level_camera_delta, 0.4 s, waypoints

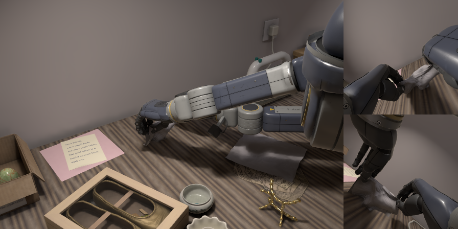R 9 505 864, -58 67 45, -53 -74 42, 0, tips 16 44 122, 21 60 125, 4 60 125, -12 55 121, -28 57 109. L -63 503 772, -27 93 23, 74 36 -58, 0, tips 16 -46 122, 21 -60 125, 4 -59 125, -12 -55 122, -28 -57 109. Camera 572, -1 51 86, 100 2 0

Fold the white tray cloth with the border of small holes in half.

R533505481499499500499t501509496i499490496m500497498l500500500 L533505480500500498500t501490496i499510497m500504498r500500500l500500500
